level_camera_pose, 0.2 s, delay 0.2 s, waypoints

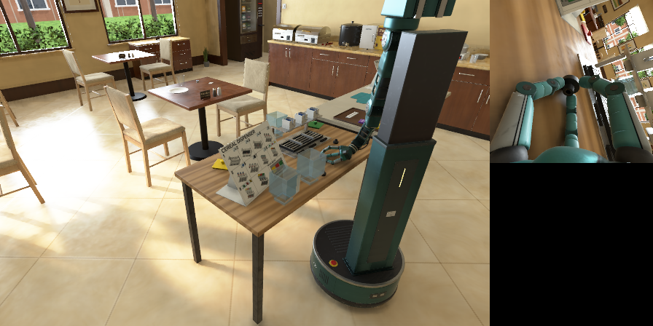R 457 849 1501, -95 28 15, 0 -48 88, 27, tips 0 -22 152, 20 11 152, -18 10 151. Base. Camera 1613, -1 51 86, 100 2 0
R614712625405528515500452588027t500500500i500500500m500500500 B500500500

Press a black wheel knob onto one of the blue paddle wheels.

R615712625405529515499452588038t500494500i504503500m490506501
